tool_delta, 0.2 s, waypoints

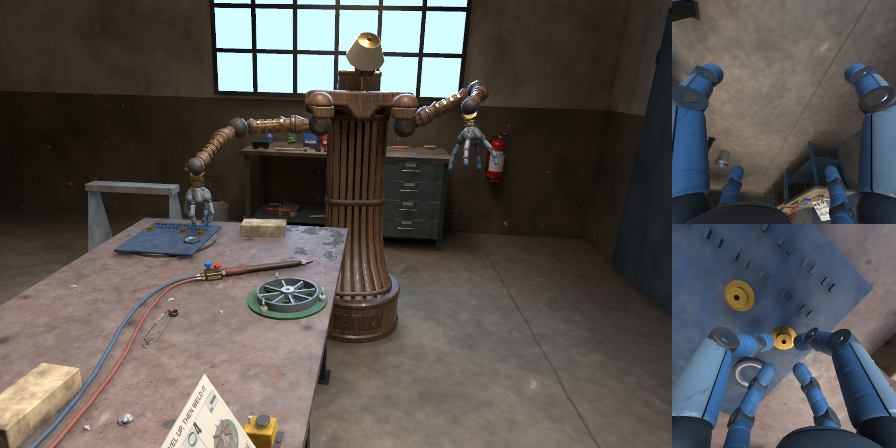R -664 729 2232, 0 100 0, 97 0 -23, 44, tips 0 -32 179, 31 0 179, 0 32 179, -31 0 179. L 677 408 2252, 7 95 -32, 54 23 81, 195, tips 0 110 179, 110 0 179, 0 -110 179, -110 0 179. Base. Camera 1571, 1 31 95, 100 -3 0

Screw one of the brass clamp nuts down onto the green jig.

R501500499500500500501i500500500m500501500r500500500 L500500500 B500500500
